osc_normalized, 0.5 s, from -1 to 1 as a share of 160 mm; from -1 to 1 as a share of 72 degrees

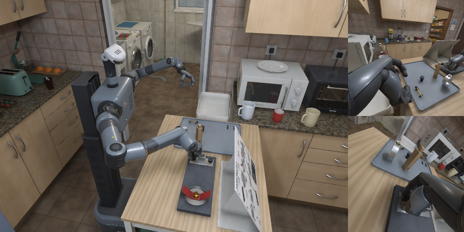R 537 -194 53, -1 0 -100, 40 92 0, 17, tips 17 30 123, 25 60 124, 6 66 124, -13 41 59. L 463 324 222, -1 -66 -75, -98 17 -13, 12, tips 17 -26 108, 26 -66 109, 6 -44 74, -13 -40 66. Base. Camera 551 -1178 1005, -10 82 -56, 99 12 0

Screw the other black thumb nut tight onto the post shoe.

[0.008, -0.008, 0.009, -0.005, -0.002, 0.021, 0.56, -0.037, -0.153, 0.054, 0.007, 0.066, 0.020, 0.000, 0.094, 0.034, -0.001, -0.007, 0.009, 0.000, 0.000, 0.000, 0.000, 0.000, 0.000, 0.74, 0.000, 0.000, 0.000, 0.000, 0.000, 0.000, 0.000, 0.000, 0.000, 0.000, 0.000, 0.000, 0.000, 0.000, 0.000]
